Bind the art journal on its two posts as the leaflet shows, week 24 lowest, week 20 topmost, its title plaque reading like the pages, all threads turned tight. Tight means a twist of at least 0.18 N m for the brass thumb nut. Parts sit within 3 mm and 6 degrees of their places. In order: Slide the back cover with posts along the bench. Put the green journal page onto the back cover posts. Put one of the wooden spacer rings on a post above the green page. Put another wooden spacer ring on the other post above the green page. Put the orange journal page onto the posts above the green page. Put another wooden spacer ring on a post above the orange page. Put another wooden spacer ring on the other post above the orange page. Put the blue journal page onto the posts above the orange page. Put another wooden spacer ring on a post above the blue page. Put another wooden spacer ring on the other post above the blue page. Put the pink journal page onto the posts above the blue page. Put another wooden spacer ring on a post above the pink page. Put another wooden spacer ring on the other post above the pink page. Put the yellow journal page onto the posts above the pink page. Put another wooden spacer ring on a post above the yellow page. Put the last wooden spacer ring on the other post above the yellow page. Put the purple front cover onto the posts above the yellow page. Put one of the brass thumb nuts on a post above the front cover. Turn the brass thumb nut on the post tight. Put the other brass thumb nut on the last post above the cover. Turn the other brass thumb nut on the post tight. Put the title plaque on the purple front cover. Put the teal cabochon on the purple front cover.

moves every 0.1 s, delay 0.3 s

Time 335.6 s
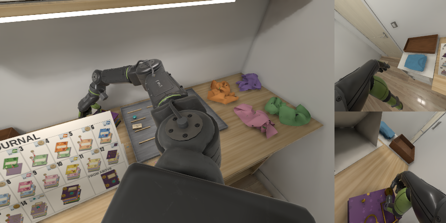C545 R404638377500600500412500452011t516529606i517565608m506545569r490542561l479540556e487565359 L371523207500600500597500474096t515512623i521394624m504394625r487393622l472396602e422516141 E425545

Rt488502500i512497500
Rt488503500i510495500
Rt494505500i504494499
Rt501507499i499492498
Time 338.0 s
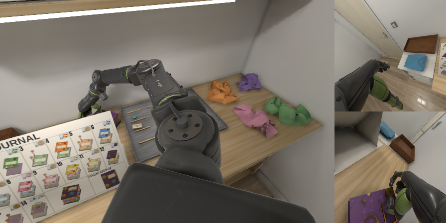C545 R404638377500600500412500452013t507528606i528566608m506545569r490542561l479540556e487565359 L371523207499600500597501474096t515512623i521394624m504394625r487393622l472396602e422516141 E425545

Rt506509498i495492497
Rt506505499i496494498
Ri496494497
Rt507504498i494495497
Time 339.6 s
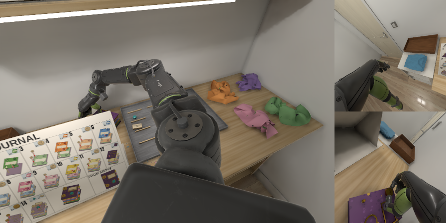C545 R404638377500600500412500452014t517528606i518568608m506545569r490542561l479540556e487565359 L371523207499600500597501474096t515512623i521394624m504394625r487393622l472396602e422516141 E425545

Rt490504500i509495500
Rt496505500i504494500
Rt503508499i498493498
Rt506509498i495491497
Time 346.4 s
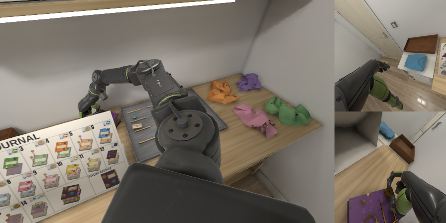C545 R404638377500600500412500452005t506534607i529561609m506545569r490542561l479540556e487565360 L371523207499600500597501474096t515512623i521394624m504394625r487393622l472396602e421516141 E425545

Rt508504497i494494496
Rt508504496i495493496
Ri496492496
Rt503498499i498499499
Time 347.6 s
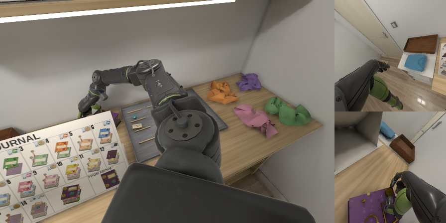C545 R404638377500600500412500452014t511527606i524568608m506545569r490542561l479540556e487565359 L371523207499600500597501474096t515512623i521394624m504394625r487393622l472396602e422516141 E425545

Rt504509499i496492498
Rt506509498i495492497
Rt505505499i495494498
Rt506504498
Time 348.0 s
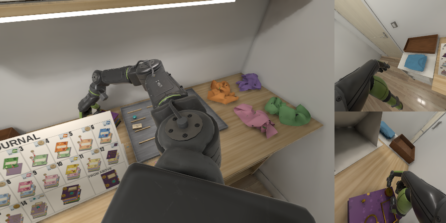C545 R404638377500600500412500452004t505533606i530561607m506545569r490542561l479540556e487565359 L371523207499600500597501474096t515512623i521394624m504394625r487393622l472396602e422516141 E425545

Rt507504498i495495497
Rt508504497i495495496
Rt508504497i494495496
Rt509504496i494495496
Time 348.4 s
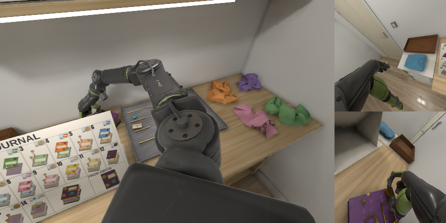C545 R404638377500600500412500452005t507533607i528561608m506545569r490542561l479540556e487565360 L371523207499600500597501474096t515512623i521394624m504394625r487393622l472396602e421516141 E425545

Ri494494496
Rt507505496
hold
Rt502498499i498500500
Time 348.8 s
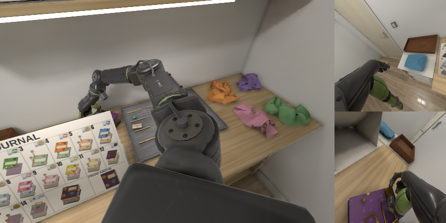C545 R404638377500600500412500452009t513531607i521565608m506545569r490542561l479540556e487565359 L371523207499600500597501474096t515512623i521394624m504394625r487393622l472396602e421516141 E425545

Rt502497499i499504500
Rt501497499i500504500
Rt496498500i504503500
Rt490500500i509499500
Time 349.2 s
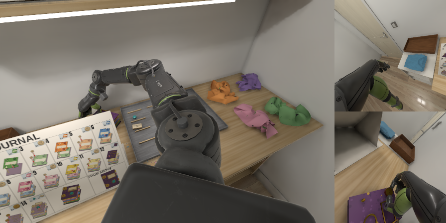C545 R404638377500600500412500452012t516529607i518565608m506545569r490542561l479540556e487565359 L371523207500600500597500474096t515512623i521394624m504394625r487393622l472396602e422516141 E425545

Rt487502500i512496500
Rt490504500i509495500
Rt496505500i504494499
Rt502508499i498492498
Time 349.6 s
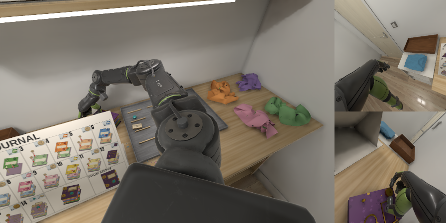C545 R404638377500600500412500452014t508528606i526567608m506545569r490542561l479540556e487565359 L371523207499600500597501474096t515512623i521394624m504394625r487393622l472396602e422516141 E425545

Rt506509498i495491497
Rt506506499
Rt506505499i495495498
Rt507504498
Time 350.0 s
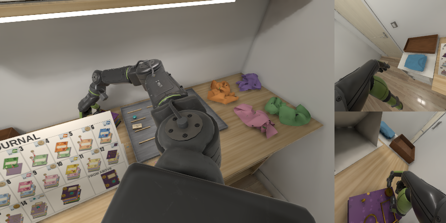C545 R404638377500600500412500452004t505534606i530560607m506545569r490542561l479540556e487565359 L371523207499600500597501474096t515512623i521394624m504394625r487393622l472396602e422516141 E425545

Rt508504498i495495497
Rt509504498i495495497
Rt510504497i494495496
Rt510504497i494494496
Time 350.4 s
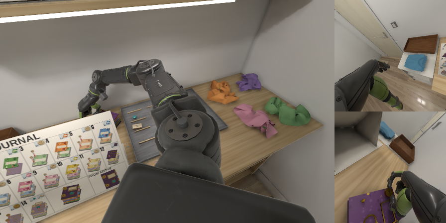C545 R404638377500600500412500452005t506533607i527562608m506545569r490542561l479540556e487565360 L371523207499600500597501474096t515512623i521394624m504394625r487393622l472396602e422516141 E425545

Rt509504496i494493496
Rt507505496
Rt504505497i499493497
Rt502501498i500497498
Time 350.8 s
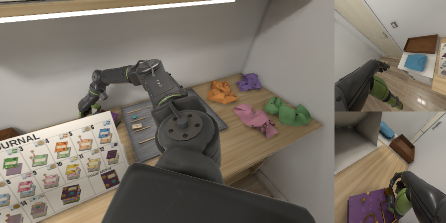C545 R404638377500600500412500452009t513531607i520565609m506545569r490542561l479540556e487565359 L371523207499600500597501474096t515512623i521394624m504394625r487393622l472396602e421516141 E425545

Rt501498499i500503499
Rt501496499i500505499
Ri500504500
hold
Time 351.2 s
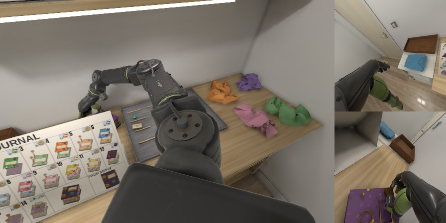C545 R404638377500600500412500452010t516530607i518565607m506545569r490542561l479540556e487565359 L371523207500600500597500474096t515512623i521394624m504394625r487393622l472396602e422516141 E425545

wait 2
Rm500500501
Rt499499500i499501500m500499504r500498503l500500502
Rm500499505
Ri499500500m500499504r500498503
R501500498r500500502l500500501
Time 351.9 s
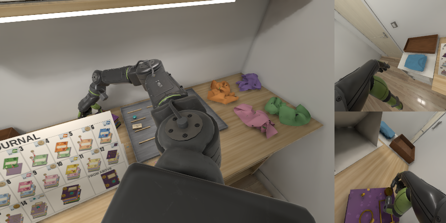C545 R404638377500600500412500452016t517526606i518569607m506545570r490542561l479540556e487565359 L371523207499600500597501474096t515512623i521394624m504394625r487393622l472396602e422516141 E425545

R501501497t501500500r500500502
R501501497l500499501
R501500497
hold
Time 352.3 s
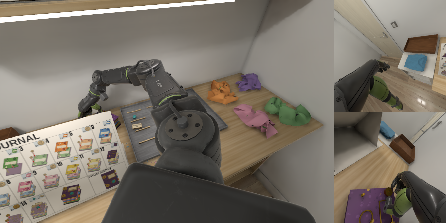C545 R404638377500600500412500452017t516525606i517569607m506544574r490540565l478540558e487565359 L371523207499600500597501474096t515512623i521394624m504394625r487393622l472396602e422516141 E425545

Rl501499501
hold
hold
Rt500505500i500495500
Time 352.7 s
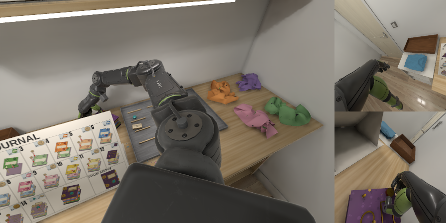C545 R404639376500600500412500452016t517525606i517569607m506544574r490540566l479539560e487565359 L371523207499600500597501474096t515512623i521394624m504394625r487393622l472396602e422516141 E425545

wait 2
Rt499498500i500498500
Rt500504498i501494497m500500499r500500499l500500499
Rt501512495i502487494m500500497r500500497l500500498
Rt502519492i504482490l501500497
Rm500500497r500500497
Rt502520491i504481490m500500497r500500497l501501497
